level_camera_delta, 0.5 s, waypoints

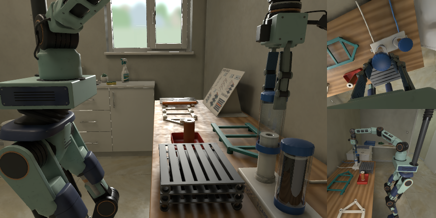R 264 99 531, -1 100 0, -8 0 -100, 57. Base. Camera 354, 0 23 97, 100 1 0

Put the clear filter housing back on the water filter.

R500563500500499500484 B500500500
